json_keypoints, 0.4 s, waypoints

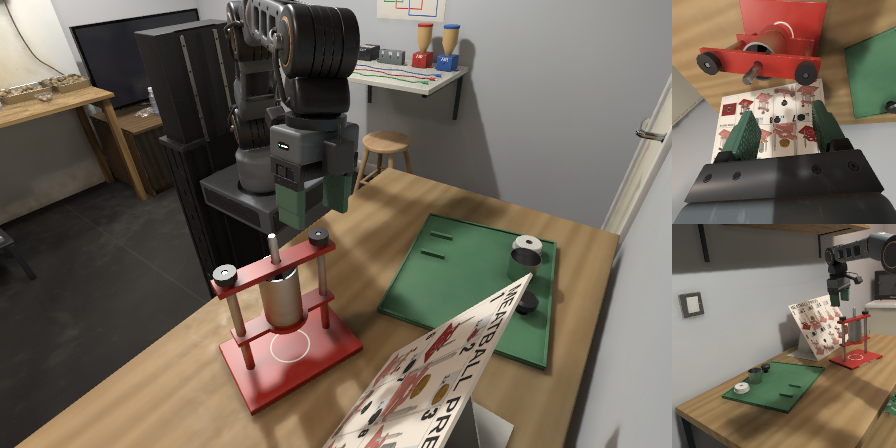R 530 -309 281, 4 -18 -98, 10 98 -18, 64. Base. Camera 811 -605 545, -52 62 -58, 78 62 -4
{"arm": {"points": [525.1, -287.4, 398.8, 526.0, -350.4, 288.4, 534.8, -268.2, 273.5]}, "base": [0.0, 0.0, 0.000]}

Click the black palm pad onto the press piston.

{"arm": {"points": [551.1, -287.9, 398.7, 580.1, -380.2, 316.3, 566.0, -308.9, 274.2]}, "base": [0.1, 0.0, 0.000]}
